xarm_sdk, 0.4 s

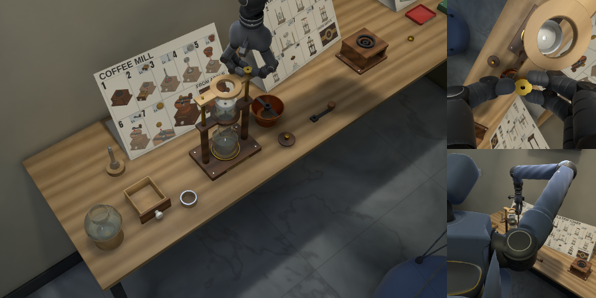R 871 -190 1093, 0 0 -100, 99 -13 0, 12, tips 0 -19 158, 15 16 160, -15 15 160. Base. Camera 706 772 2059, 14 -58 -81, -97 -24 0
arm.set_servo_cartesian([870.7, -190.4, 1093.2, 179.9, 0.1, 82.7])
arm.set_gripper_position(69)
arm.move_thumb(0.0, -19.4, 158.4)
arm.move_index(15.2, 15.9, 159.7)
arm.move_middle(-15.2, 15.1, 160.2)
base.move(0.0, 0.0, 0.0)

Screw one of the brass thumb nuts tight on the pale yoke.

arm.set_servo_cartesian([870.4, -189.8, 1093.5, 180.0, 0.1, 76.9])
arm.set_gripper_position(0)
arm.move_thumb(0.0, -12.9, 155.3)
arm.move_index(15.2, 10.5, 157.5)
arm.move_middle(-15.2, 9.5, 157.4)
